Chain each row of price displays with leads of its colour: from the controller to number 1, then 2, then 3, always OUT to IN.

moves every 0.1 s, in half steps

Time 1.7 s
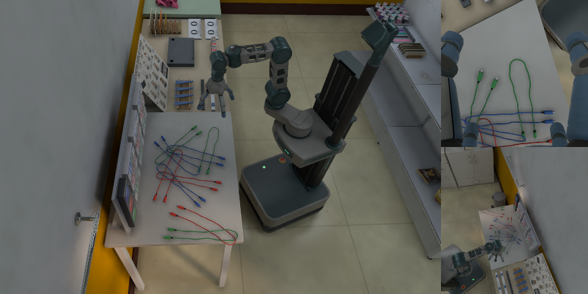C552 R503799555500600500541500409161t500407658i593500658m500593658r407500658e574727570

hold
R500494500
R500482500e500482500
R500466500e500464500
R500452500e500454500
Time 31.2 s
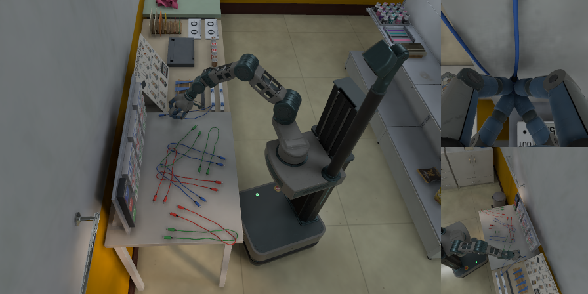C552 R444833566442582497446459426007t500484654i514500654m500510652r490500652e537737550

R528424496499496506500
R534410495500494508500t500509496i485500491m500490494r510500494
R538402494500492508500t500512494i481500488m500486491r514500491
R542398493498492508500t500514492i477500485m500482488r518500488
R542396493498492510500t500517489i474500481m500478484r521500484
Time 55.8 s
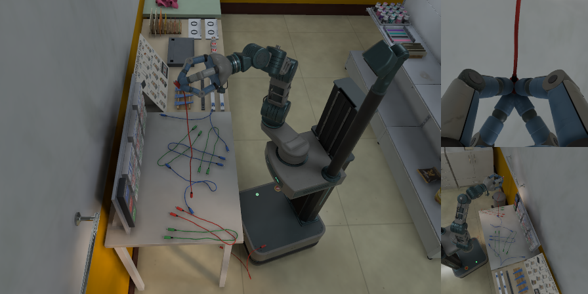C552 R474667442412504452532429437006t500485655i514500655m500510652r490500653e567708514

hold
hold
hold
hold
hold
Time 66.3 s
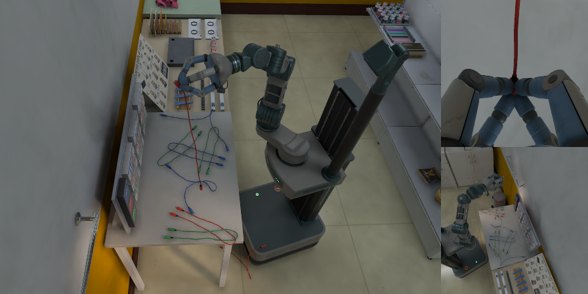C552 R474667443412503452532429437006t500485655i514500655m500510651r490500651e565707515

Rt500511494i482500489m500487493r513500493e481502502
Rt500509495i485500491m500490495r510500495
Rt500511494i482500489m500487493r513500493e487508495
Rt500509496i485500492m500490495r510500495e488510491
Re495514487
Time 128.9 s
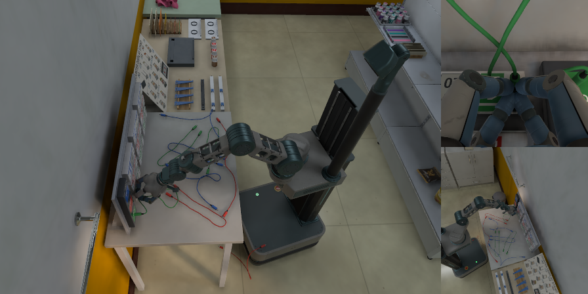C552 R420821432432573497451452427003t500486655i515500656m500508653r492500652e524734442

R492498500
R496498501
R502500500
R508500502
hold
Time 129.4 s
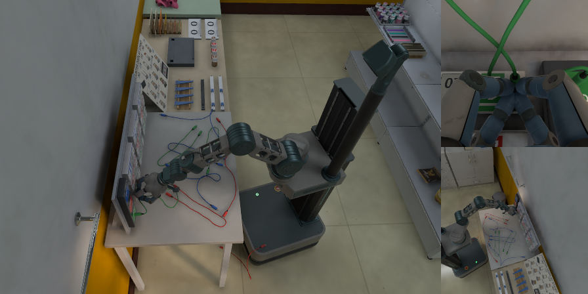C552 R421821432431572497452451427003t500486655i515500656m500508653r492500652e525734442

R506500501500500500500
hold
hold
hold
R510500500
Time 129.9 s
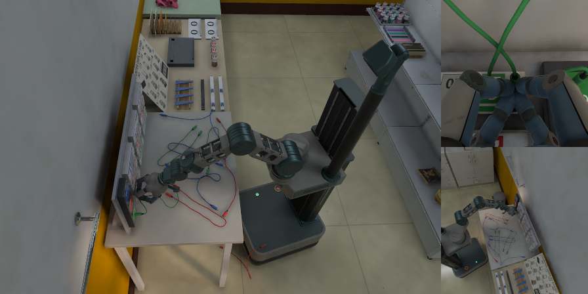C552 R421822432431572497452451427003t500487654i516500656m500508653r492500652e525734442

R516500501
R516498501t500522486i463500472m500471477r529500477
R514500501t500516490i470500479m500478484r522500484
Rt500511494i477500486m500485490r515500491
Rt500508496i481500489m500489493r511500494
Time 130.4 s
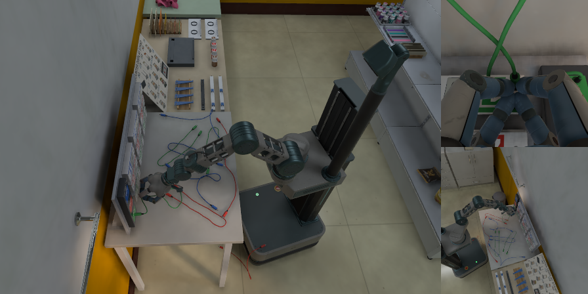C552 R424822432431572497452451427003t500487654i516500656m500509653r491500653e527732442

hold
R500500502m500488493r512500493
hold
hold
R494500499500506500500
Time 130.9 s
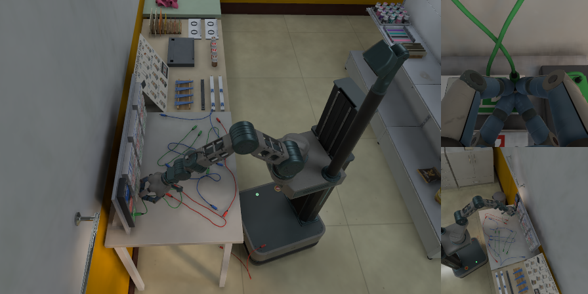C552 R424822433431572497452451427004t500486655i516500656m500510653r491500653e527732442

R488502498500510500500
R485502495
R484500497500504500500
R485496501
R487496501496500499500
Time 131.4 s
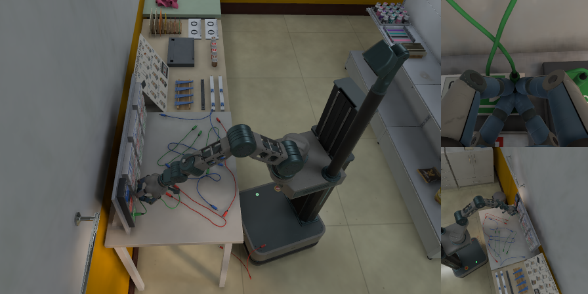C552 R421822432431573500448451430005t500486655i515500656m500510653r491500653e525734441

R489494504485500501500t500512493i477500486m500483489r516500489
R491496506477500501500t500516491i473500483m500479486r520500486
R492498510477500501500t500518489i469500479m500475483r524500483
R494498509484500501500t500521487i466500475m500472479r527500479
R493498503502500502500t500523484i463500470m500469475r531500475
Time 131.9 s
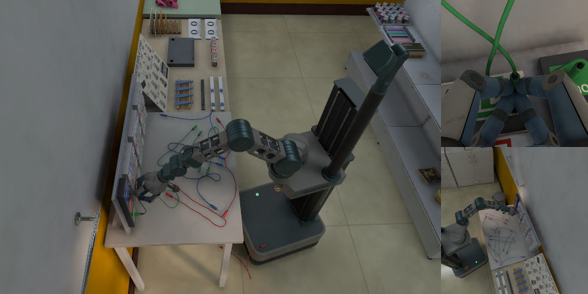C552 R420822433432572490448442438003t500486655i515500656m500508653r491500653e524733446

R494498499520500502500t500525483i461500468m500468473r532500473
R495496495530500502500
R495496495532500503500
R495496497524502503500
R494496499512502502500
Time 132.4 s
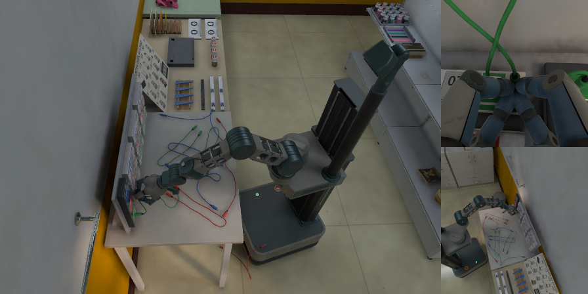C552 R420822432431572505448456427003t500487655i515500656m500508653r492500653e524735439

R495496503498500502500
R495496505487500501500
R495496505487500501500
R495496503493500503500
Re504506501
